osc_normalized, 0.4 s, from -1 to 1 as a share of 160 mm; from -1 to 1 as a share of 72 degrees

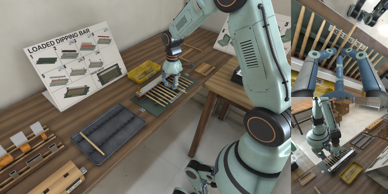R 367 -191 34, -12 2 -99, 14 99 0, 11, tips 0 -17 146, 10 6 145, -10 6 145. Base. Camera 85 504 634, 39 -62 -68, -84 -55 2

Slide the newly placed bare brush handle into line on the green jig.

[0.000, 0.000, 0.015, 0.000, 0.000, 0.000, 0.70, 0.000, 0.005, 0.008, 0.023, 0.004, 0.011, -0.017, 0.008, 0.013, 0.000, 0.000, 0.000]
